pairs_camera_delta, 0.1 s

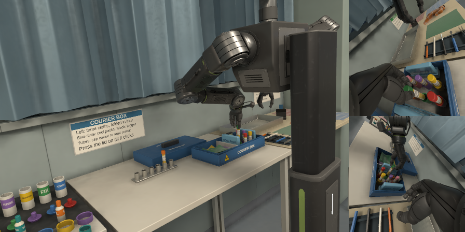R 522 -56 1457, 10 98 18, -99 9 7, 32, tips 13 17 105, 18 62 105, 4 62 105, -11 62 102, -23 63 92. L 346 56 1375, 10 98 20, -19 22 -96, 10, tips 13 -27 104, 17 -49 105, 4 -52 105, -10 -45 102, -23 -47 92. Base. Camera 473, -10 -98 -19

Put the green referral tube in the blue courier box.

R: position x=+0 y=+0 z=+0 grip=+1 thumb thumb_x=+0 thumb_y=+0 thumb_z=+0 index index_x=+0 index_y=+0 index_z=+0 middle middle_x=+0 middle_y=+0 middle_z=+0 ring ring_x=+0 ring_y=+0 ring_z=+0 little little_x=+0 little_y=+0 little_z=+0 | L: position x=+1 y=+7 z=+0 rotation rx=+0.0 ry=+0.0 rz=+0.1 grip=-10 thumb thumb_x=+1 thumb_y=-13 thumb_z=-4 index index_x=+0 index_y=+8 index_z=-3 middle middle_x=+0 middle_y=+6 middle_z=-2 ring ring_x=+0 ring_y=+1 ring_z=+0 little little_x=+0 little_y=+0 little_z=+0 | base forward=+0 left=+0 turn_left=+0.0
